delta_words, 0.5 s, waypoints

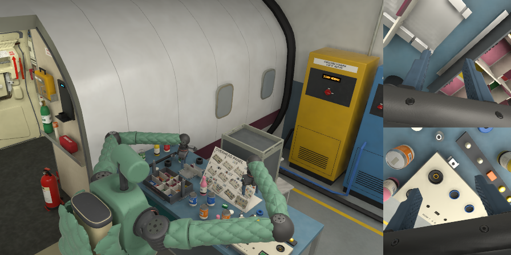R 384 1206 1521, 0 100 0, 97 0 26, 76. L -23 1333 1991, 0 100 0, -26 0 -96, 46. Base. Camera 1447, 1 46 89, 100 -3 0

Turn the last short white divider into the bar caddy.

R right 0 tipaway 0 L right 57 away 68 cw 30
